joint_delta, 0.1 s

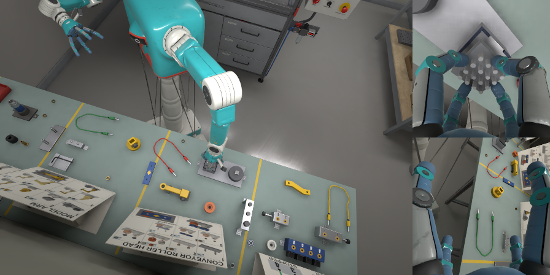R joints 41 42 -30 108 114 -84 34, 344 -96 322, -41 76 -51, 89 46 -3, 126, tips 0 -73 123, 72 0 123, 0 72 123, -72 0 123. L joints -27 118 -63 115 44 3 -84, 32 615 102, 0 1 -100, 71 70 0, 41, tips 0 26 123, 29 0 123, 0 -29 123, -28 0 123. Torso joints 615. Base. Camera 292 867 1080, -27 -34 -90, -88 46 9

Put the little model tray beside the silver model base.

L335488665473445502572485t500481491i472500487m500528487r528500487 B500500500
